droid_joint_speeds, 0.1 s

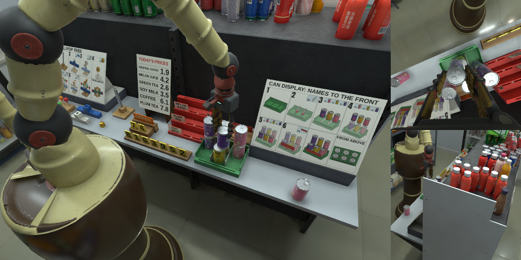R joints 22 20 22 103 0 34 -21, 527 -203 1094, 0 -1 -100, 3 100 -1, 51. Torso joints 412. Base. Camera 33 -592 1702, 48 54 -69, 70 -71 -6

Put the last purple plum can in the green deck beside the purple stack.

[-0.22, -0.20, 0.10, 0.22, -0.06, -0.20, -1.13, 0.66, 0.000, 0.000, 0.000, 0.00]
